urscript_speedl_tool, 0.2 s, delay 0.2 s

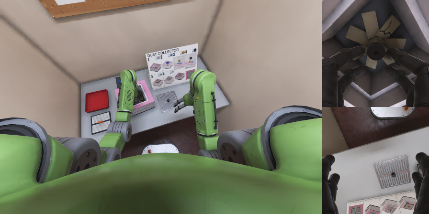R 160 587 262, 0 100 0, -100 0 -5, 126, tips 18 -74 147, 18 74 147, -18 74 147, -18 -74 147. L -187 742 411, 0 100 0, 28 0 96, 36, tips 18 26 147, 18 -26 147, -18 -26 147, -18 26 146. Base. Camera 1619, 0 91 41, 100 0 0

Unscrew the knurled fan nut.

speedl(in_tool([0.000, 0.000, 0.000, 0.00, 0.00, 0.00]), a=5) # right
rq_move(0) # right
set_thumb([0.000, 0.000, 0.000]) # right
set_index([0.000, 0.000, 0.000]) # right
set_middle([0.000, 0.000, 0.000]) # right
set_ring([0.000, 0.000, 0.000]) # right
speedl(in_tool([0.011, -0.037, 0.001, -0.01, 0.00, 2.20]), a=5) # left
rq_move(182) # left
set_thumb([0.000, 0.000, 0.000]) # left
set_index([0.000, 0.000, 0.000]) # left
set_middle([0.000, 0.000, 0.000]) # left
set_ring([0.000, 0.000, 0.000]) # left
set_base([0.000, 0.000, 0.00])
